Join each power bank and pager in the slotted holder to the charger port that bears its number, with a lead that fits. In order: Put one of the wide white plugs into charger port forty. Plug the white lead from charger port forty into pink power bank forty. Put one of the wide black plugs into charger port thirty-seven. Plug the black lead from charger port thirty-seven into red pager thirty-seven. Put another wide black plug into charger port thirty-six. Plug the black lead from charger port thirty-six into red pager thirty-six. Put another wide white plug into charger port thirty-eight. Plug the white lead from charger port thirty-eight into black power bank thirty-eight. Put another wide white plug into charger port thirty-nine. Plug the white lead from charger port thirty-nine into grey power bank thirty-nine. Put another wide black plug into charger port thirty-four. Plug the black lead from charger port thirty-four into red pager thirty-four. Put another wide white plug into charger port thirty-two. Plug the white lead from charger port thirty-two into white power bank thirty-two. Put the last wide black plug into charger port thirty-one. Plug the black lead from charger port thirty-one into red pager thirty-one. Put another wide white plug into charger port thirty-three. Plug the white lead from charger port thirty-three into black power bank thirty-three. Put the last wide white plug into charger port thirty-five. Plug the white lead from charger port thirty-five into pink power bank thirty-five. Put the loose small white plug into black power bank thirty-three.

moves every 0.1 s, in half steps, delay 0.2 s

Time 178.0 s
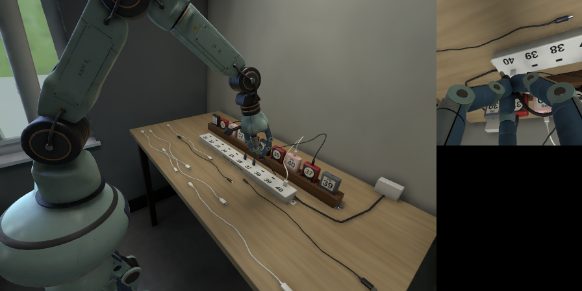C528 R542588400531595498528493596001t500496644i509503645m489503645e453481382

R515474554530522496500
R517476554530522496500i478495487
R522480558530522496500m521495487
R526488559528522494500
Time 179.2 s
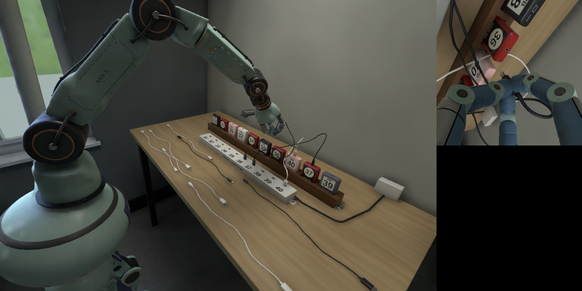C528 R565587442548581534563442552001t500496644i509504645m489504645e463492391

R526550522
R507518507
R500502500t500504498
Ri478495486
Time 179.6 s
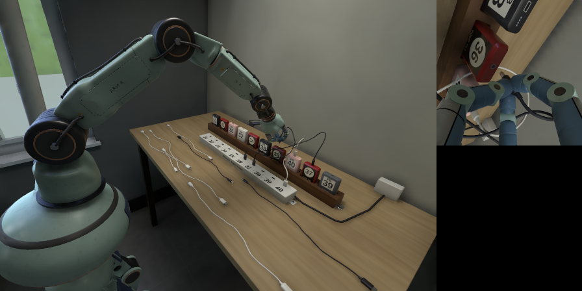C528 R573599449550579536564438546001t500496644i509504645m489504645e473504397

hold
Rt500503498
R504506496
R507512493
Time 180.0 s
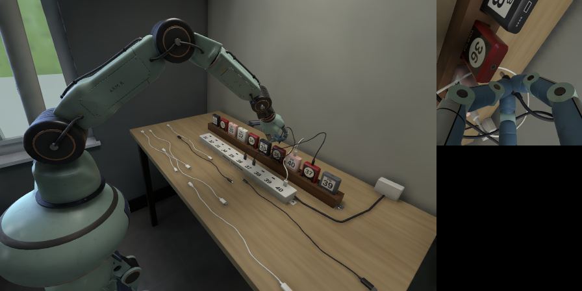C528 R573599449550579536564438546001t500496644i509504645m489504645e473505397

R506514494m523495486
R501512499t500503499
hold
hold
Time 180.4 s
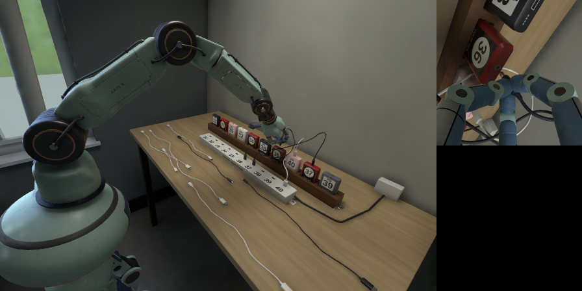C528 R574601448550579536564438546001t500496644i509504645m489504645e474506397

hold
R500502500
R499504501
R499506501
R500506500
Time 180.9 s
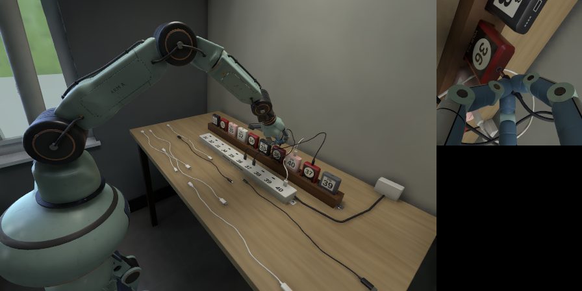C528 R574602448550579536564438546001t500496645i509504645m489504645e474506397

R500506500
R500504500
R500504500i477495486
R500502500
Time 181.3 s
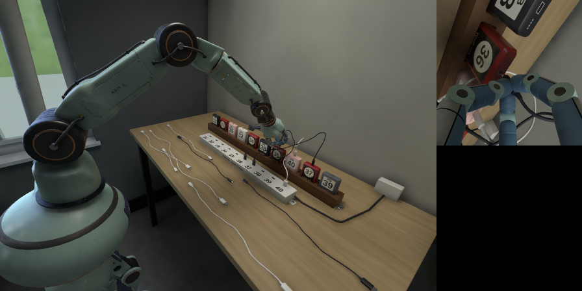C528 R574603448550579536564438546001t500496645i509504645m489504645e475507397

hold
hold
R501504501
R504508501
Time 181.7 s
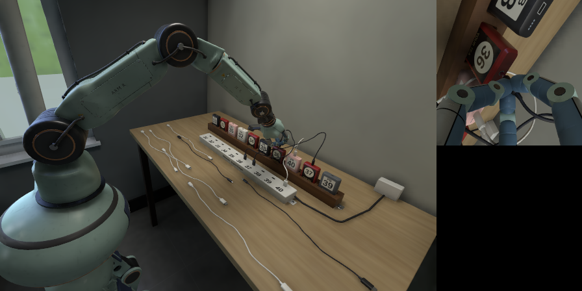C528 R574603448551579536564438546001t500496645i509504645m489504645e475507397

R503510500
R501512499
R500512500
R500514500t500502499
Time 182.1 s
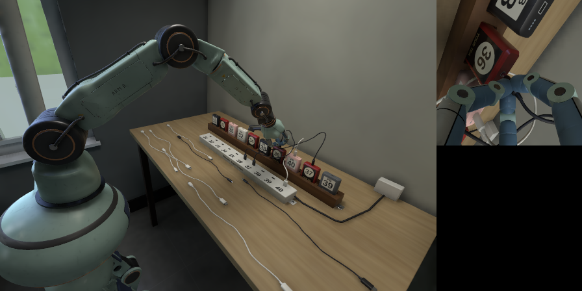C528 R574604448551578536564438546001t500496645i509504645m489504645e475508398

R500512503
R500512503m524495485
R501512501
R503512497i477494485
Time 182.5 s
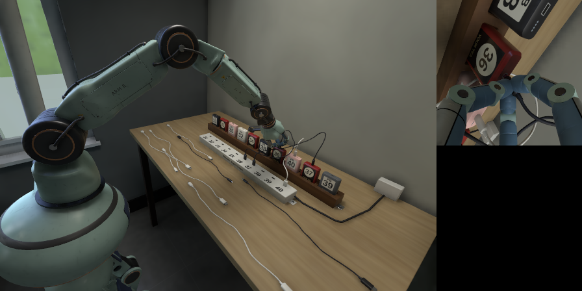C528 R574605448551578536563438546001t500497644i509505645m489504645e475508398

R503512500
R500512503
R500512503
R501512501m523494486
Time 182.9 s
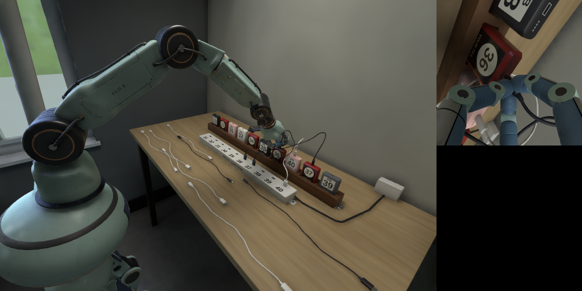C528 R574605448551578536563438546001t500497644i509505645m490505645e475508398

hold
hold
R500506500t500501500i488497494m512497494
R500500500t500499500i499500500m501500500
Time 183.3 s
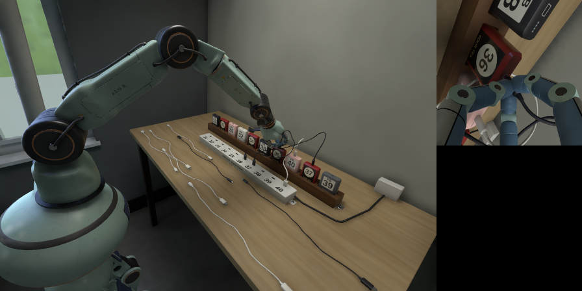C528 R574605448551578536563438546001t500497644i509505645m490505645e475508398

R503500500t500498500i502501500m498501500
Rt500496500i503502500m497502500
Rt500490501i504503500m496503500
R500498500t500490502i505504501m495504501
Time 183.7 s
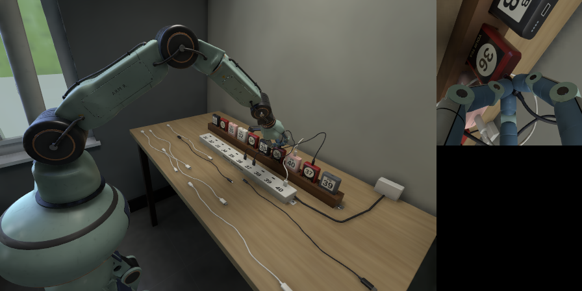C528 R574605448550579536564438546005t500496644i512506646m488506646e475508398

R501492501t500492502i503502501m498502501
R501488501t500496501i500500501m501500500
R503486503m502499500
R503486503t500499500
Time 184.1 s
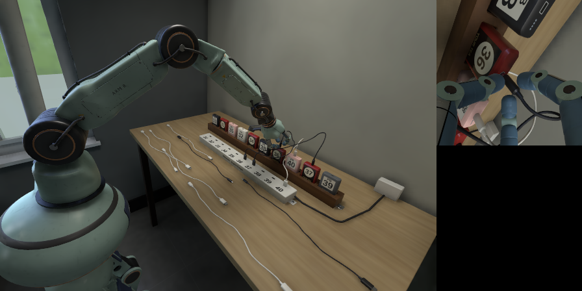C528 R575603448551579536564438546019t500484646i516509646m484509646e475508397

R501490501
hold
hold
hold
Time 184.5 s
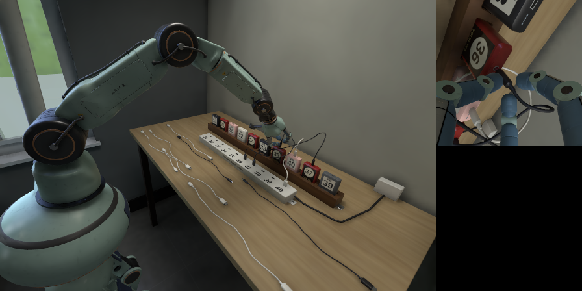C528 R575601449550579536564438546017t500484646i515508647m485508646e475507397

R500502500t500504501i495497500m504498501
hold
Rt500505500i495497500m504498500
Rt500506500i495497500m505497500
Rt500506500i495497500m505497500
Rt500505500i495497500m505497500
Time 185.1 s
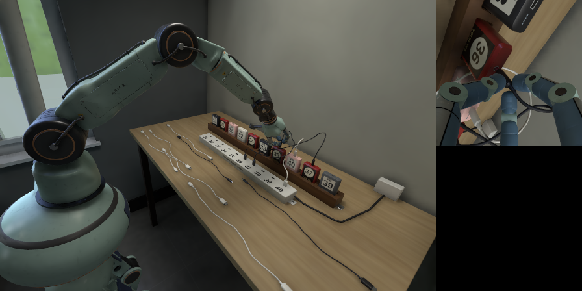C528 R575601449550579536564438546009t500488647i510506647m489507647e475507397

R500502500t500500499i499499499m506496499
R500504500m507496498
R499508499t500509496i489493494m510494494
R497510497t500509497
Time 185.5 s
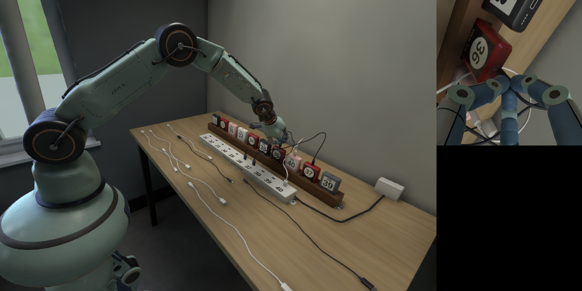C528 R575601449551578536564438546003t500491648i508505648m491505649e475507397

R496512496
R496514496
R497516497
R499518499
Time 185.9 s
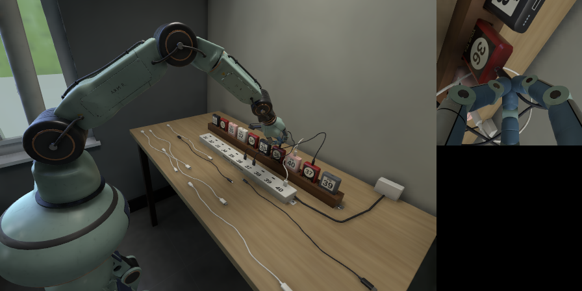C528 R574602448551578536563438546000t500495646i507506648m493506648e475506397

R500522500
R501526499
R500528497
R499524499
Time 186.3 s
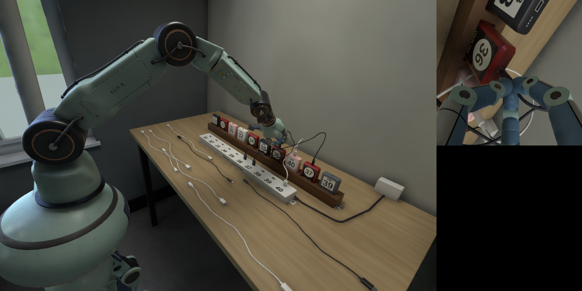C528 R574602448551578536563437545000t500496646i507508648m493506648e475507397

R499524501
hold
R500524503
R501524504
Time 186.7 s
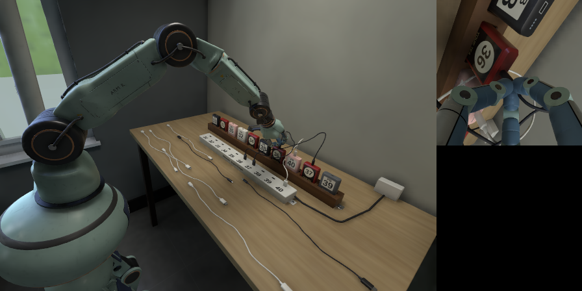C528 R574603448552577536563437545000t500496646i506508648m493507648e475507397

R501520501
R500516500
R500508500
R501500501
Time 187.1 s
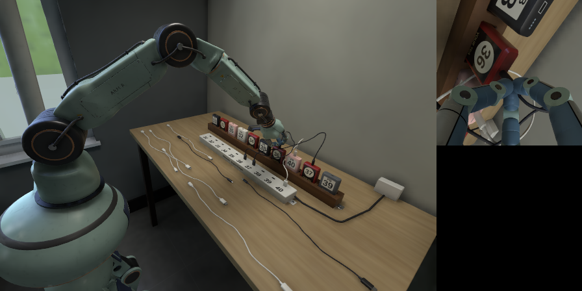C528 R574603448552578536563437545000t500496646i506508648m493507648e475507397

R501496501
R501494501
hold
hold
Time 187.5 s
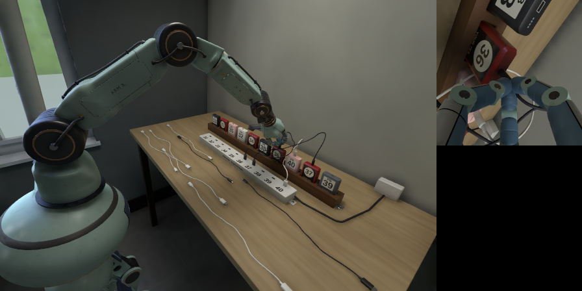C528 R574602448550579536564438546000t500495646i506505648m493504647e474507397

R500500500
R500502500
Rm509496495
hold
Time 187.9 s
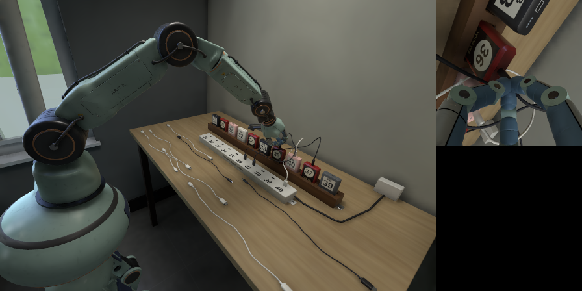C528 R574602448550579536564438546000t500495646i506505648m493503647e475507397

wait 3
R500504500
hold
hold
R499504501
Rt500502498i495496495m505498496
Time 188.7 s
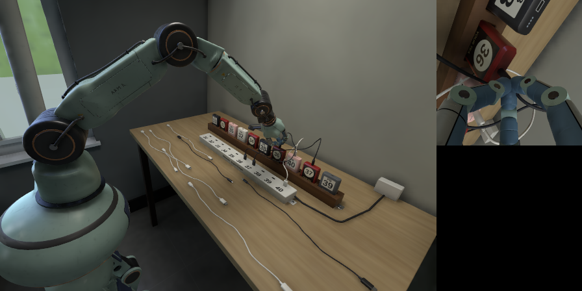C528 R574602448551578536564438546000t500495646i506505648m493504647e475507397

Rt500495499i501499497m499501498
Rt500491500i506502498m494504499
R500502500t500490501i507503499m494504500
Ri506503500m495504500
Rt500498501i503501501m497502501
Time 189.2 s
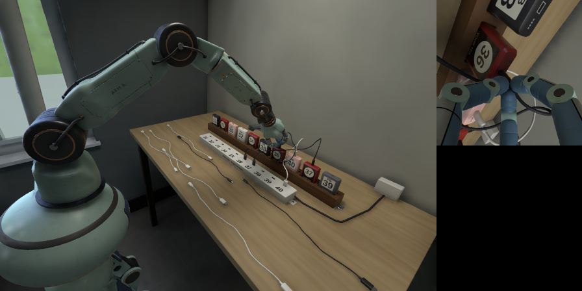C528 R574603448550579536564438546007t500489646i509506646m490505646e475507397

Rm499500501
hold
R499498499i499500500
R494492497
R490484493
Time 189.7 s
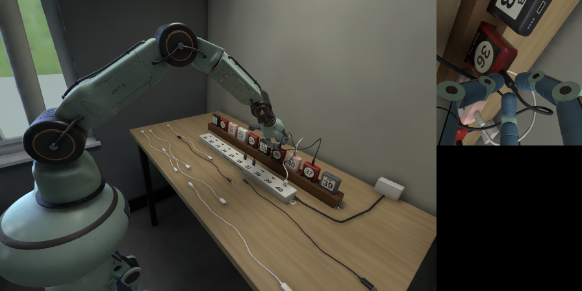C528 R574603448550579536564438546015t500485647i514508647m486508647e475507397

R486476489
R477466483
R470454479501502501500
R462442473503508511500
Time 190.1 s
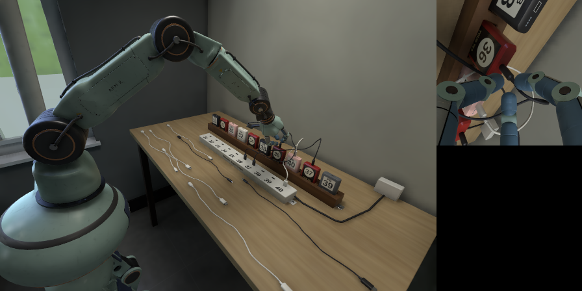C528 R571597445551578536564438546014t500485647i513508647m486507647e471501395

R456432468503516523500
R453434465503522528500
R452438464503524531500
R449450461503524531500
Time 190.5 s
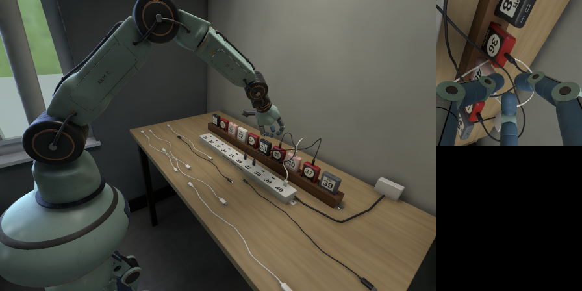C528 R561584439544584533575446537014t500485647i513508647m486507647e462491390

R446460458504524530500
R443470455506524531500
R440478455504524532500
R439484459503524531500
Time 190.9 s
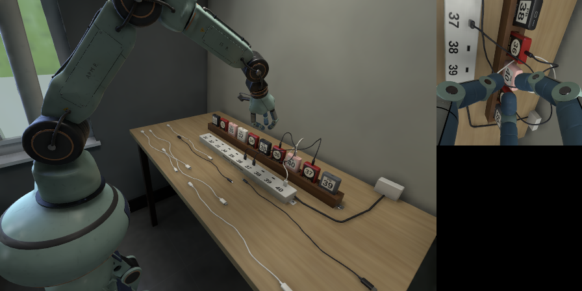C528 R551576431532590530589461523014t500485647i513508647m486507647e457485387

R435488467503524531500
R431494485503524531500
R427500506504522530500
R424510537504520527500
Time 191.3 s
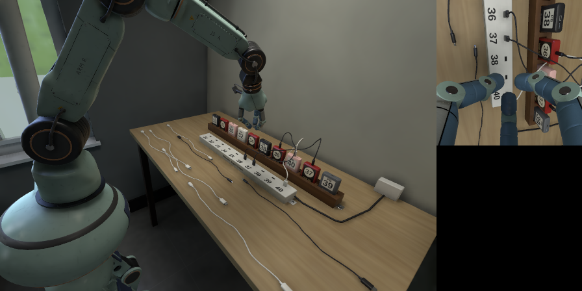C528 R535572423515595529599484502014t500485647i513508647m486507647e449479382

R427516563504518524500
R431520578502514521500
R437520581502512518500
R437522581503512517500
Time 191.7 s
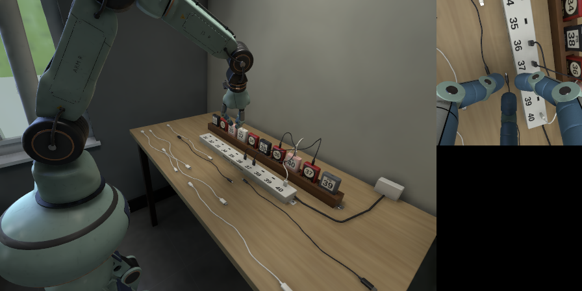C528 R520575433504595530599500490014t500485647i513508647m486507647e446477384

R436522583504514516500
R436520583504514516500
R436520583503512517500
R437520581503512517500
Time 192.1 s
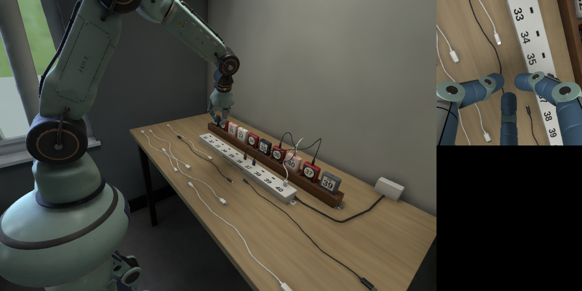C528 R504580453494594532597513479014t500485647i513508647m486507647e444479392

R437522581504512518500
R437520581506512517500
R436522583504514516500
R436520583503514517500
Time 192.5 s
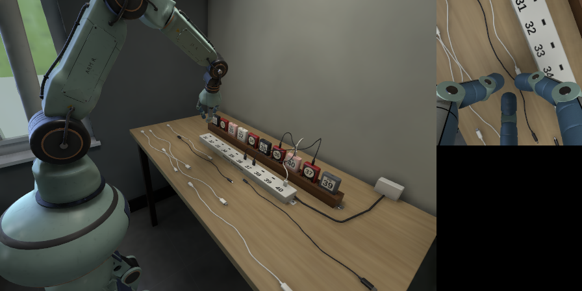C528 R492584469486593535593524472014t500485647i513508647m486507647e444481398

R437522581503512517500
R438522582504512516500
R437520584504514516500
R437520581503512517500
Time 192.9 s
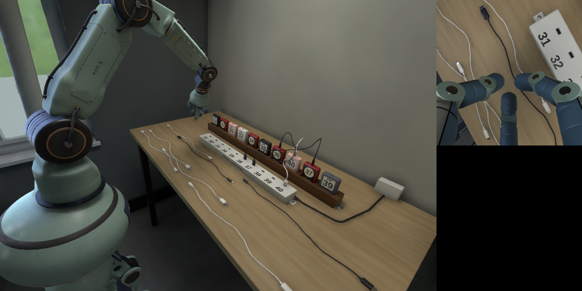C528 R478589487479590538586535463014t500485647i513508647m486507647e443485407

R437520581503512517500
R436522583504514516500
R436522583506514517500
R438520580506512517500
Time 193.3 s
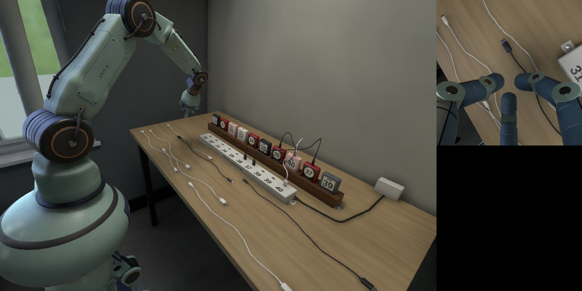C528 R464593505472587542577546456014t500485647i513508647m486507647e442491417

R438520580504512516500
R437522581504514516500
R438524580503514517500
R440532578503514517500
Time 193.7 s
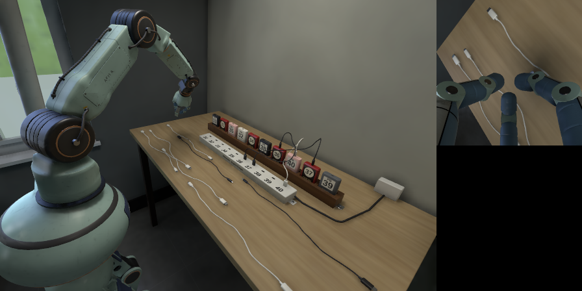C528 R448598526466581548565557449014t500485647i513508647m486507647e438500429

R441542577504514516500
R447556568504512516500
R454570558504512516500
R462586553504514516500
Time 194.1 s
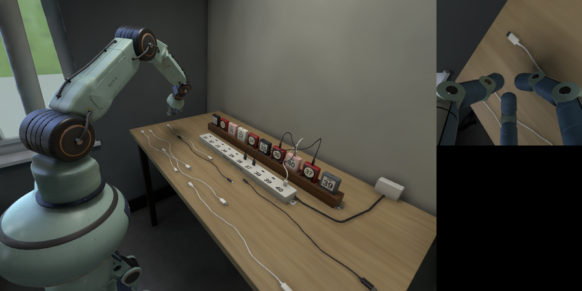C528 R437605540462577552554564445014t500485647i513508647m486507647e435509438

R469584543504512513500
R483554526503506508500
R496518507
R501502499
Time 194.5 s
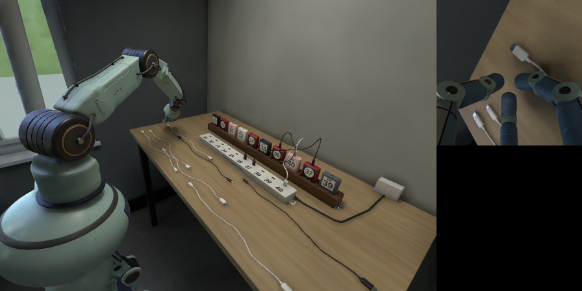C528 R429622551459571556542570442014t500485647i513508647m486507647e433525447

R501500499501502499500
hold
hold
R504528527500498500500
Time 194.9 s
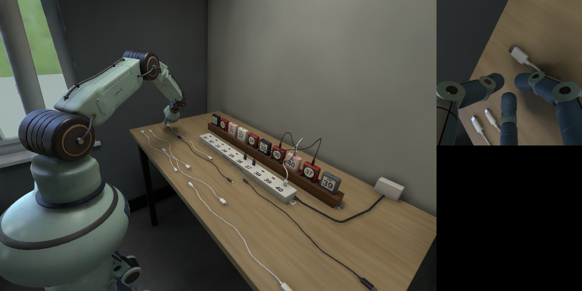C528 R429623551459571558541571442014t500485647i513508647m486507647e433527448

R507552549500496500500
R505548538
R502528516
R500512503
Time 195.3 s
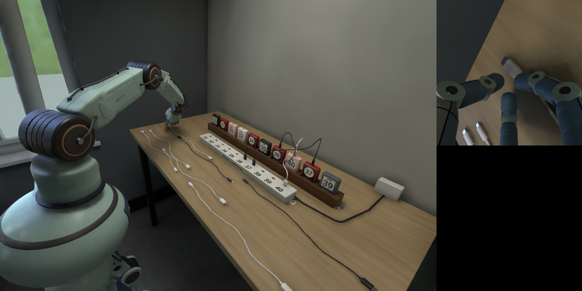C528 R429631558458571556542570443014t500485647i513508647m486507647e434540452

R499510501
R497510503
R497508503
hold
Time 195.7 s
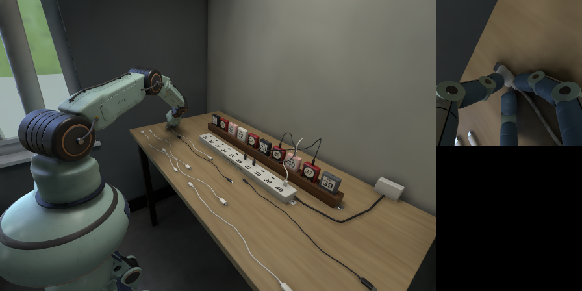C528 R429633559458571557542571443014t500485647i513508647m486507647e434543452

R497502503m501501500
R497502506
R497502506
R497504503
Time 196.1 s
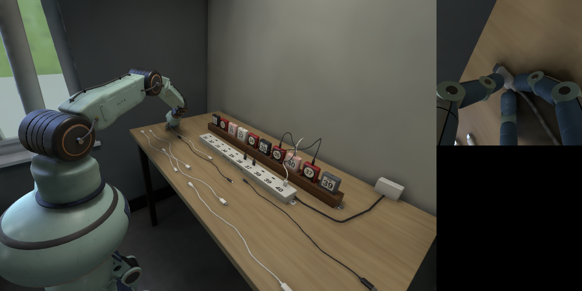C528 R429633559458571557542571443013t500485647i513507646m487507647e433544453

R499508501m500502500
R500508500i501501501m499502500
hold
hold
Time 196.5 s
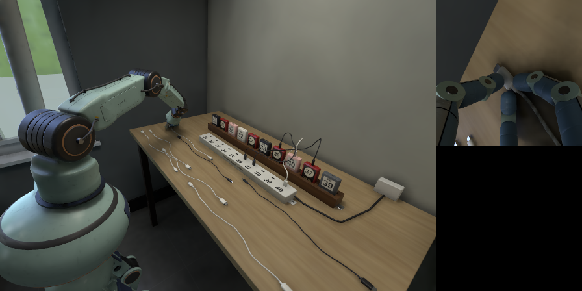C528 R429634560458571557542571443012t500485647i512506646m488506646e433544453

Ri502503502m499504501
Ri502504501
hold
R500508500i502505502m498505502
R501510501i502505502
hold
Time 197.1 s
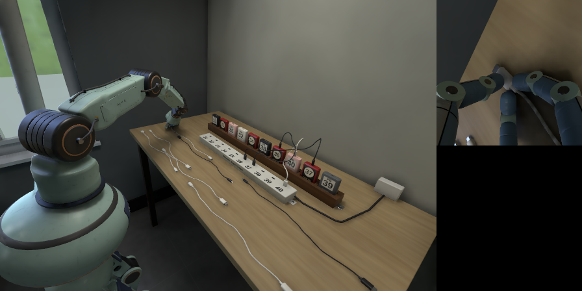C528 R429634560458571557542571443012t500485647i512506646m488506646e433544453

Ri503506502m498506502
hold
Ri504507503m498507503
Rt500506500i498502502m502503502
Ri497500501m503500501
R500512500t500506500i496499501m504499501
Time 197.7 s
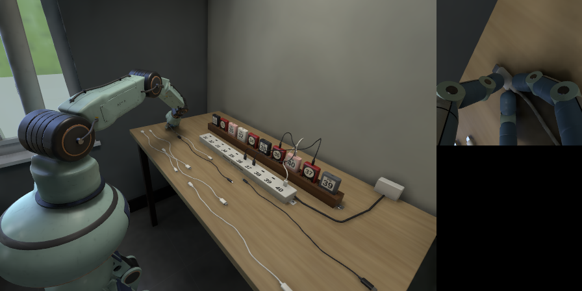C528 R429634560458571557542571443012t500485647i512505646m488506646e433545453

Rt500506499i495499500m505500500
R499508501t500506500i495500501m505500501
Rt500501499i495500500m501503500
Rt500507497i493499497m508499497
